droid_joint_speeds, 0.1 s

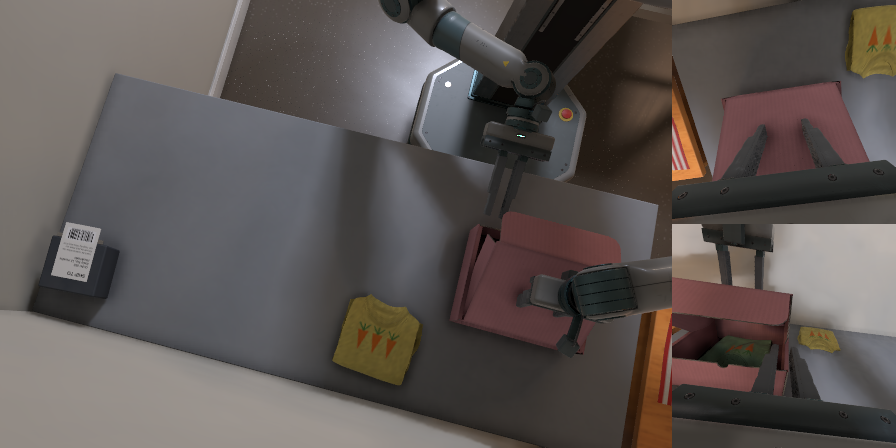R joints -2 24 -55 128 -52 -69 65, 489 -104 142, 96 0 -29, -1 -100 -1, 19. L joints 72 13 -81 81 70 -91 -114, 652 11 165, 3 0 -100, 0 -100 0, 60. Torso joints 840. Base. Camera 797 -349 1245, -18 -5 -98, -27 96 0

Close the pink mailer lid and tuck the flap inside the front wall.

[0.10, -0.17, 0.03, 0.30, 0.61, -0.55, -0.56, 0.80, 0.00, 0.00, 0.00, -0.01, 0.00, 0.00, 0.00, 0.53, 0.000, 0.000, 0.000, 0.00]
